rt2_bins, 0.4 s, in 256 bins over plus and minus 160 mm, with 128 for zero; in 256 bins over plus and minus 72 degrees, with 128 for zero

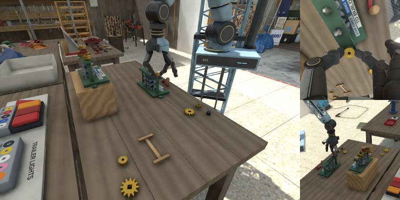R 441 -283 139, 0 0 -100, -35 94 0, 22, tips 0 -26 175, 30 94 176, 0 20 177, -30 95 176. Base. Camera 1179 -36 436, -79 -31 -52, -36 93 -2

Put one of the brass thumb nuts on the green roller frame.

0 132 133 137 128 128 128 242 128 128 128 128 128 128 128 128 128 128 128 128 128 128 128
